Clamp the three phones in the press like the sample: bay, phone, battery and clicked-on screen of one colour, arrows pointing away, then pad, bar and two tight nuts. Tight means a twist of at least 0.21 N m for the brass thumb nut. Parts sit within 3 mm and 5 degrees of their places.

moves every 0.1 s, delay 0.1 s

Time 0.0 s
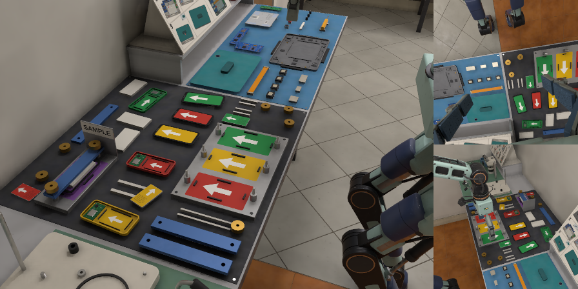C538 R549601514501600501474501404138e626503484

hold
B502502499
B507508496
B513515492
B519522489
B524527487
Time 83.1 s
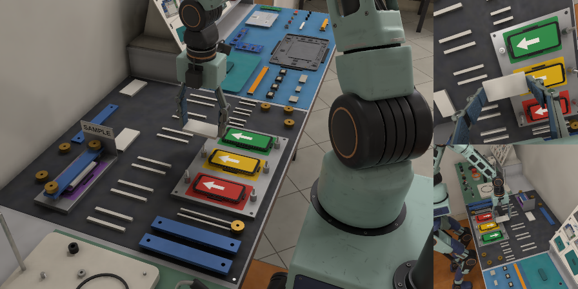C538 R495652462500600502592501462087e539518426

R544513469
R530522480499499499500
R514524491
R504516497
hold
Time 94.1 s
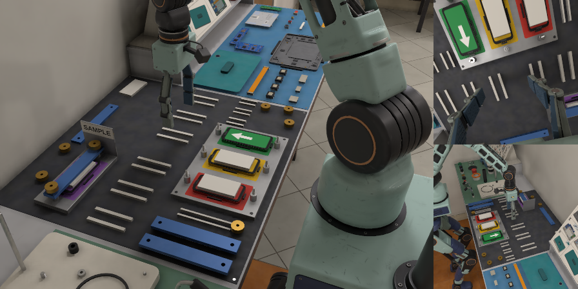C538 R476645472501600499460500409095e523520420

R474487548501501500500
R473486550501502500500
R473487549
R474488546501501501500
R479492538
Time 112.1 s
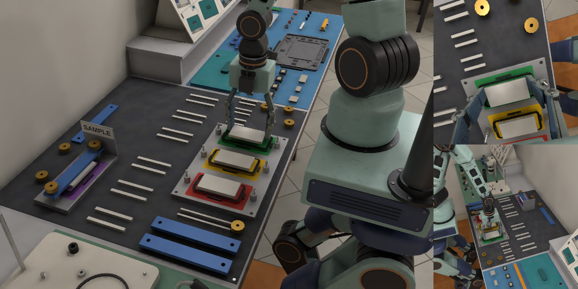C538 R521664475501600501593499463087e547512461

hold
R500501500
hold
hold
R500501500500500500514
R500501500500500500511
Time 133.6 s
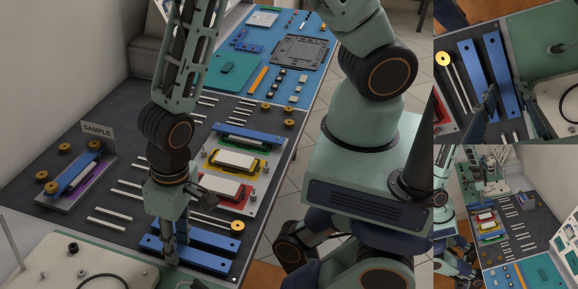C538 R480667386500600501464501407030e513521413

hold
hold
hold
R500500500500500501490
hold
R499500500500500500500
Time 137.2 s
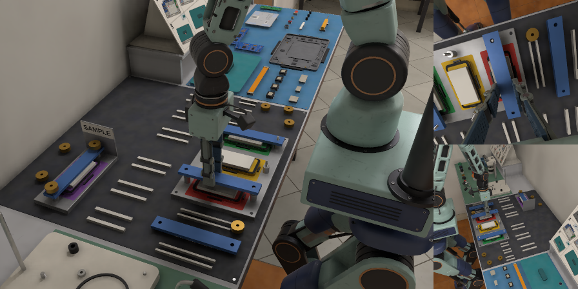C538 R497658429501600501464501407029e534509435

R500508500
R500509500
R500506500
R500503500
hold
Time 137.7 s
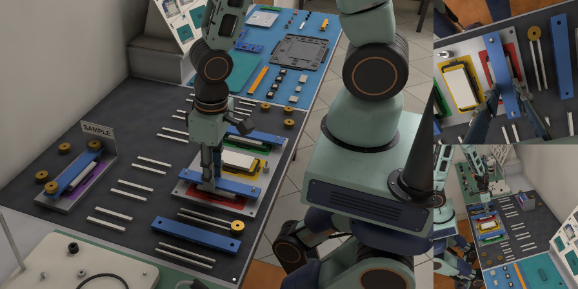C538 R497662429501600501464501407029e530511435

hold
R501501500500500500514
R501501500500500500511
hold
hold
hold
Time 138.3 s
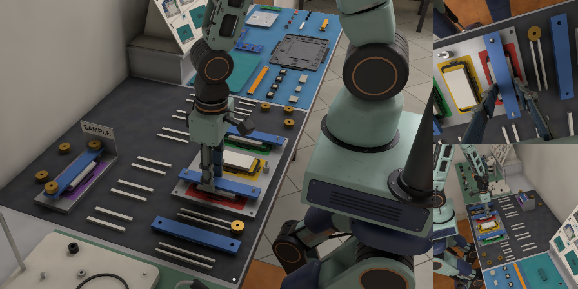C538 R498662429501600501464501407040e530511435

hold
R499492497
R497484492500500500504
R491487479
R487497467
R484503460
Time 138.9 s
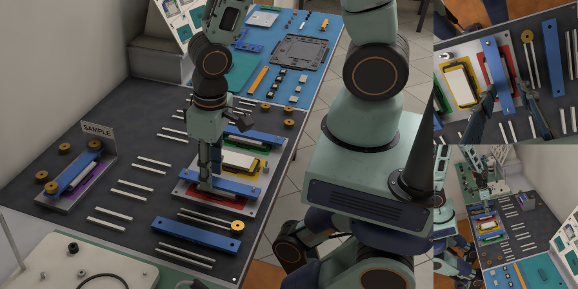C538 R495657423500600501464501407044e532509431

R484503459e483508487
R484504458e482509487
R485505462e483509484
R489506469
R493507480
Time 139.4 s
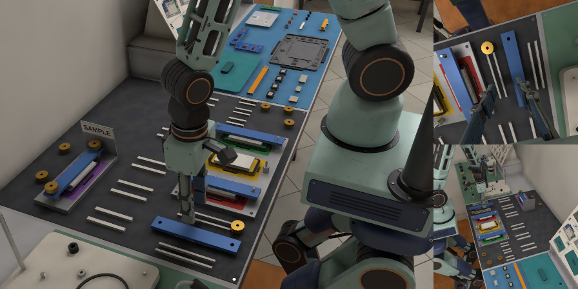C538 R487660401501600502464502407044e523514422

R496504491
hold
R500500500
hold
R500501500
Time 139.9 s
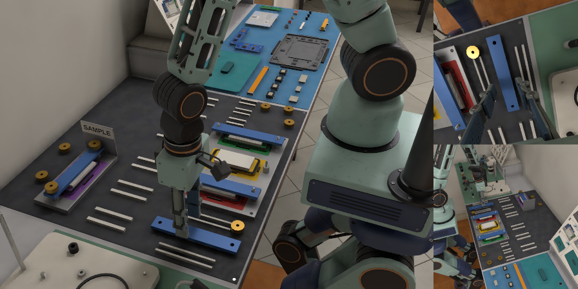C538 R485661398500600501464501407044e521515421

R499507501
R498513501
R499514500
R500511500
R500506500
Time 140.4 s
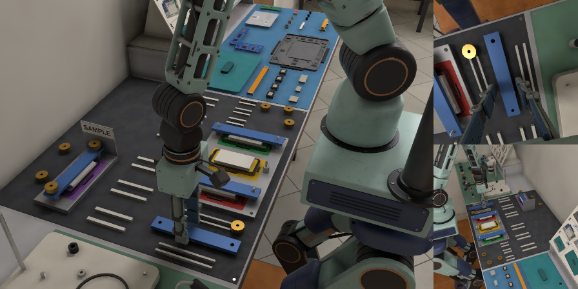C538 R485667398501600501464501407044e517518419

hold
R500500500
hold
R500500500500500500478
hold
hold
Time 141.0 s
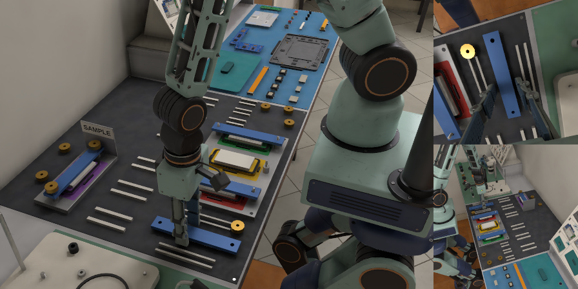C538 R485667398500600501464501407042e516518419

hold
hold
hold
hold
R500500500500500500490
hold
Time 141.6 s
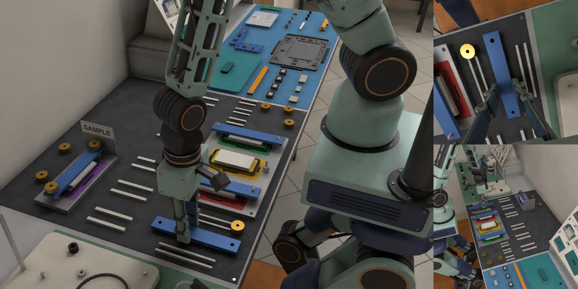C538 R485667398500600501464501407029e516518419

hold
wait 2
R502487505
R505474512
R511471530499500501500
R517477546
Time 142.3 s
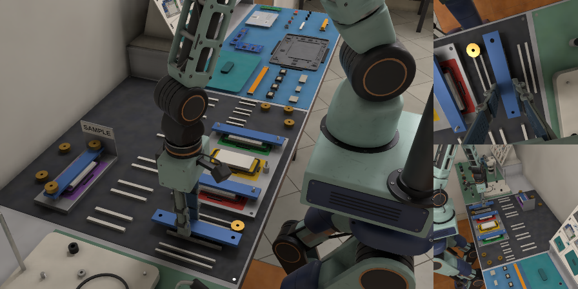C538 R486662400500600501464501407029e522515422

R520481554
R522483557
R519487556
R518489558
R520493557
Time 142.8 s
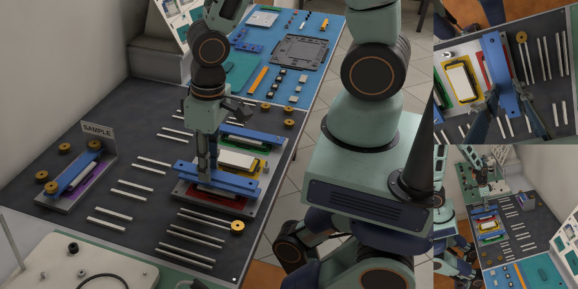C538 R497651431499600499464499407029e544505436

R522499555502500500500
R517509539
R511516521
R505512509
hold
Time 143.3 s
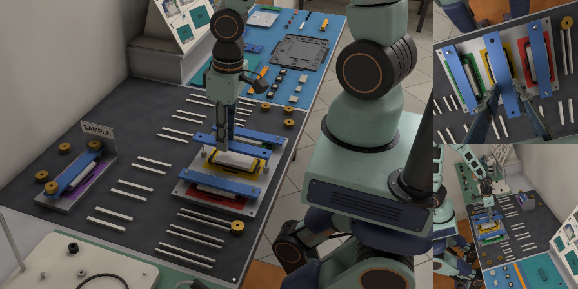C538 R506653451499600500464500407029e546506442

R500500500
R500500500
hold
R501502499500500499500
R503505498
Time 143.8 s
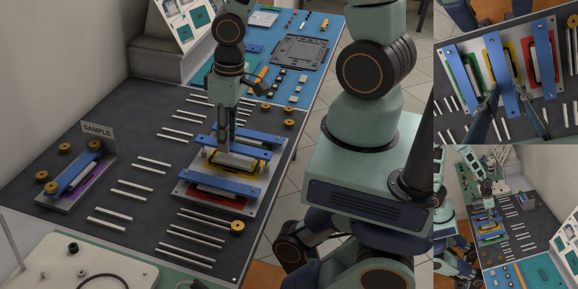C538 R506655452500600501464501407029e545506442

R502506498
R501505499
R500504500
R500504500
R500503500
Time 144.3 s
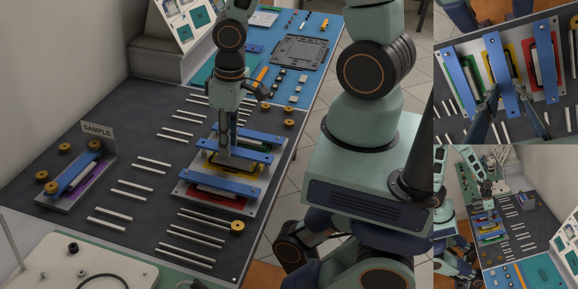C538 R507657451501600501464501407029e542507443

hold
hold
hold
R500504500
R500508500
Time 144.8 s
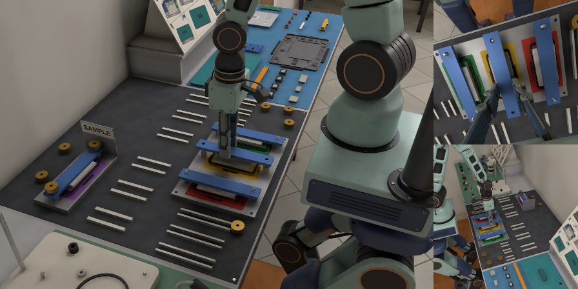C538 R507658451500600501464501407029e541508444

R500508500
R500506500
hold
R500501500
hold
hold
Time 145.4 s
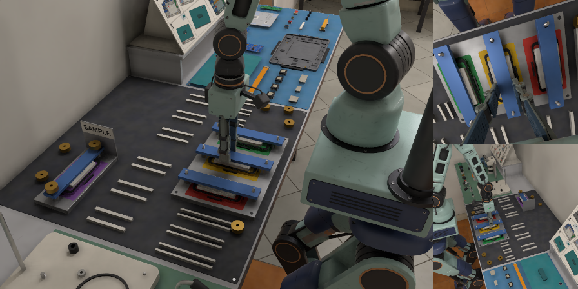C538 R507662451501600501464501407029e537510445

R500501500500500500514
R500501500500500500511
hold
hold
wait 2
R502490506500498500500
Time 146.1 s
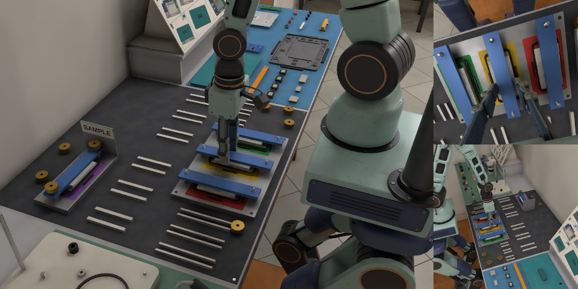C538 R507662451501600501464501407040e537510445

R504482514500495500500
R511485530500489500500
R517494544500485500500
R522499550500483500500
R525500549500482500500
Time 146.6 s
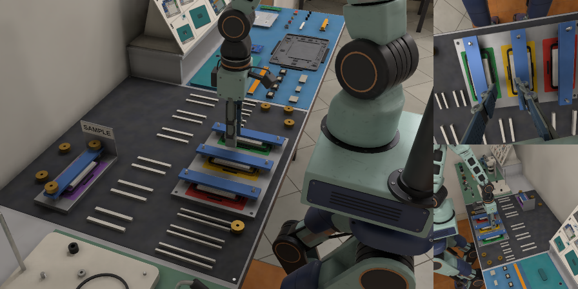C538 R511656464500600501478501402040e547507449

R526500550500482500500
R524500550501482500500
R523500552501482499500
R523501552501482499500e521509526
R522503550501482500500e522512527
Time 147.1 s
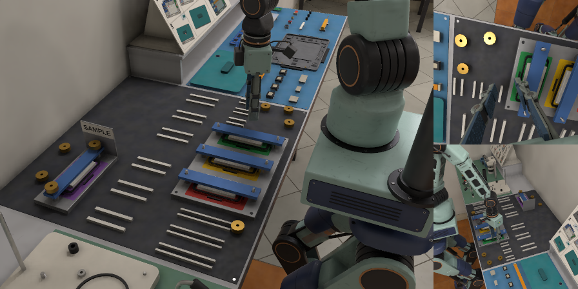C538 R526656494500600500515499401040e560512466

R522505548501482500500
R516510536501486500500
R510513523501490500500
R504509511
R501503503501498499500
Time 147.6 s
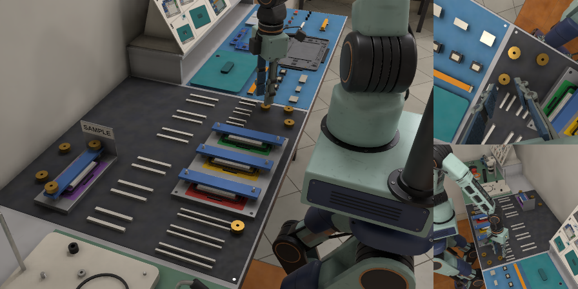C538 R535661513500600499540499408040e568518477

hold
R500500499501500500500
hold
hold
R501508499
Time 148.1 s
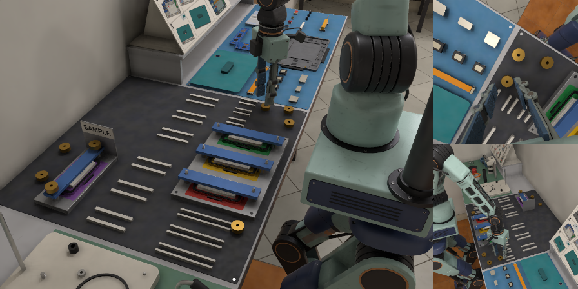C538 R535661513500600500541500409040e567518477

R503516497500500499500
R502517497
R501512499
R500507500
R500502500
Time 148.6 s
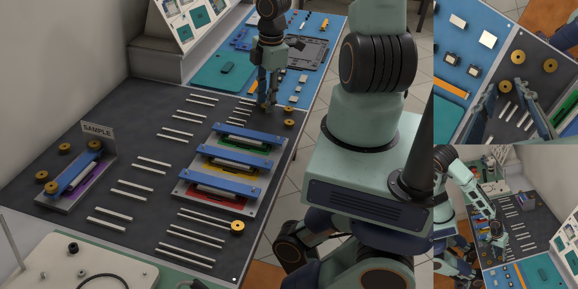C538 R536668512501600500541500409040e564521481

hold
hold
R500500500500500500479
hold
hold
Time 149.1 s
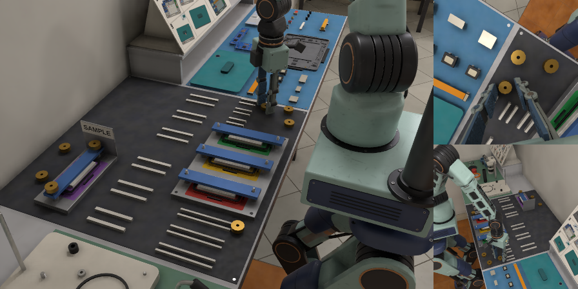C538 R536668512501600500541500409038e564521481

hold
hold
hold
hold
R500500500500500500490
hold
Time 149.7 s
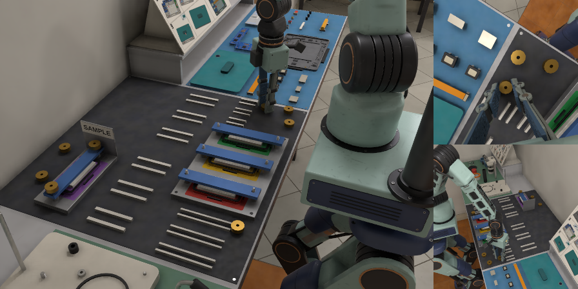C538 R536668512501600500541500409027e564521481

hold
hold
hold
R497490498500494500500
R494481495500486500500
R487482487500471500500
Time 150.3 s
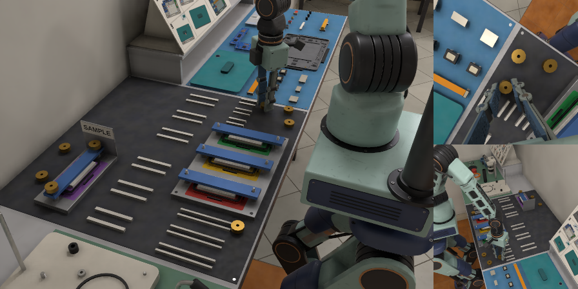C538 R534664511501600501549500413027e565519478

R480488481499456500500
R478492478499450500500
R477493477499449500500
R477493477499450500500
R476493476499449500500
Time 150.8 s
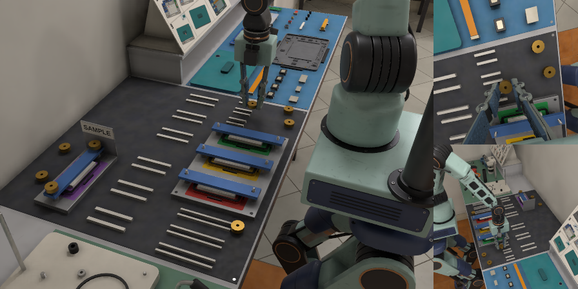C538 R524659501502600500597499475027e567518476

R476493476499449501500
R477494477499449501500e504505508
R477494477499449501500e503507510
R477494477500449501500e501508511
R476494476500449501500e498510512
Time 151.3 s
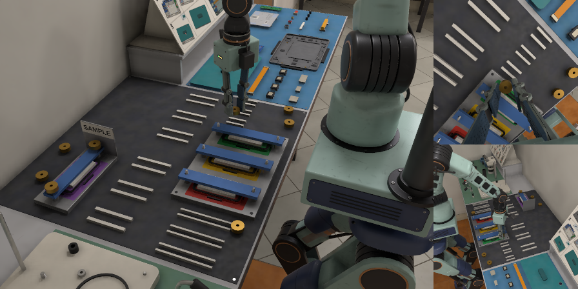C538 R510655487501600501568499573027e567520480

R478495478499452500500
R482498483499460500500
R488502489499471501500
R495502494499484501500
hold
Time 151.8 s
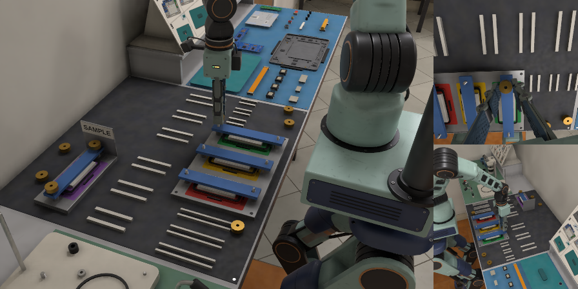C538 R502655479501600500510500599027e565525486

R500500500
hold
hold
R500501502
R500503504501500500500
R500504503
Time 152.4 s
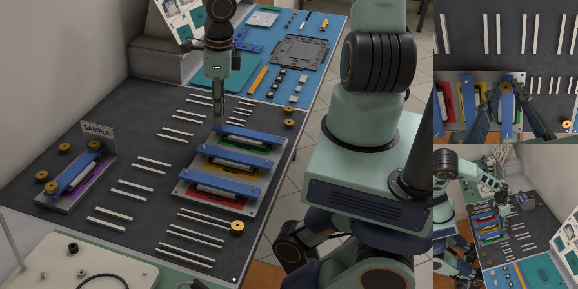C538 R502655480501600500510500600027e565525486

R500504501
R500504500
R500504500
R500504500
R500504500
